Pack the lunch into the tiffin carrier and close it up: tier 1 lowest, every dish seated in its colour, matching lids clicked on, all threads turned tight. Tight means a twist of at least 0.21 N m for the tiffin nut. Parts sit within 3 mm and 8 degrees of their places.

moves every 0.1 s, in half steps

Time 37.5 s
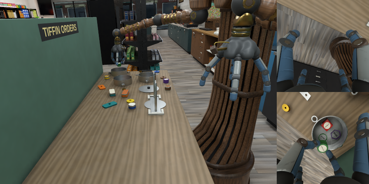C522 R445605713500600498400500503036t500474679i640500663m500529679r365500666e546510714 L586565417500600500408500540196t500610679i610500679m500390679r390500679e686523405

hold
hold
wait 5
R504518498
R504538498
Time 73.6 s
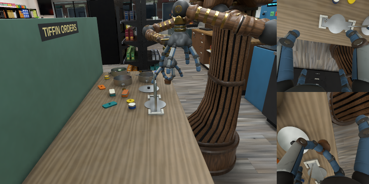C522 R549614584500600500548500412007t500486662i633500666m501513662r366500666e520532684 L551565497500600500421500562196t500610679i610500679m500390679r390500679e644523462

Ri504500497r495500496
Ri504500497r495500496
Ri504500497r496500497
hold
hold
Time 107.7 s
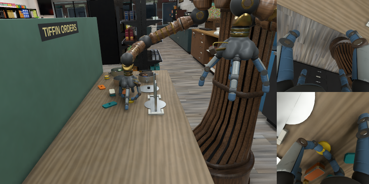C522 R479632538500600500401500511007t500487662i639500664m501513662r362500663e511549637 L586565417500600500409500541196t500610679i610500679m500390679r390500679e685523405

Ri492500506r508500505
Ri492500505r508500505
Ri492500505r508500505
R501494502i492500505r507500504
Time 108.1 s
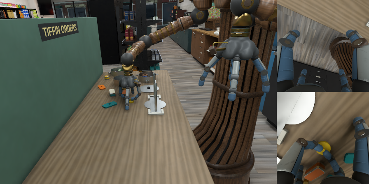C522 R479632538500600500401500511007t500487662i628500671m501513662r371500670e511549637 L586565417500600500409500541196t500610679i610500679m500390679r390500679e685523405

R501478502i492500505r507500504
R500458504i493500504r507500504e492478502
R497440515e489468513
R489432526500498500500r506500503e489464522
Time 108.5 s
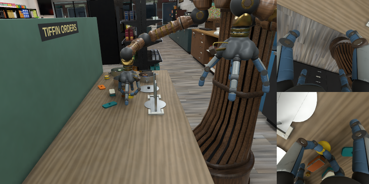C522 R478622540500600500401500511007t500487662i620500675m501513662r380500675e509545639 L586565417500600500409500541196t500610679i610500679m500390679r390500679e685523405

R481444544500494500500i498500501r505500503
R472458563500492500500
R464474585500490500500
R455484602500490500500e512482569
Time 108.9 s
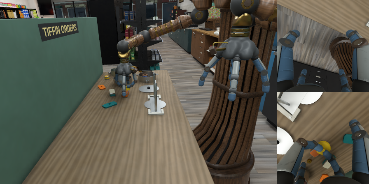C522 R471614555499600500400499504007t500487662i619500676m501513662r384500677e510540650 L586565417500600500409500541196t500610679i610500679m500390679r390500679e685523405

R448486614500488500500e515478574
R445486618502486499500e518478572
R446488620502486499500e520482567
R446488620500488500500e521478564
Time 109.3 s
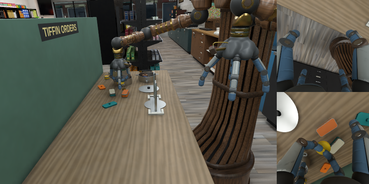C522 R459611580500600500400500494007t500487662i619500676m501513662r384500677e514535667 L586565417500600500409500541196t500610679i610500679m500390679r390500679e685523405

R446490620500488500500
R446490620500486500500
R447492621502486499500e518482542
R445494622502488499500e519480540
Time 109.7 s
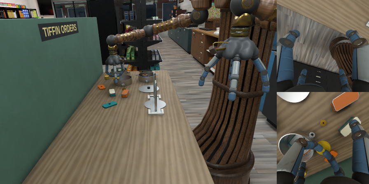C522 R447610607501600500401501483007t500487662i619500676m501513662r384500677e520532680 L586565417500600500409500541196t500610679i610500679m500390679r390500679e685523405

R444494621501488502500e515484533
R446492620501486502500e512482527
R446492620501486502500e509484520
R446492620501488502500e504488512
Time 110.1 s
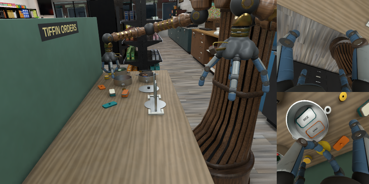C522 R435608633501600499404500473007t500487662i619500676m501513662r384500677e523528687 L586565417500600500409500541196t500610679i610500679m500390679r390500679e685523405

R446494620500488500500e499490503
R447492617501486502500e495484498
R450494611503488501500e489486488
R455492599503490501500e485488481
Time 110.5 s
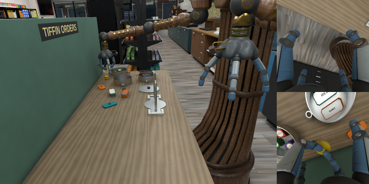C522 R423607658502600499407501464007t500487662i619500676m501513662r384500677e523525687 L586565417500600500409500541196t500610679i610500679m500390679r390500679e685523405

R465494575501492502500e485488481
R476496553502494504500m499489493e487494484
R487498527
R497498506503498501500
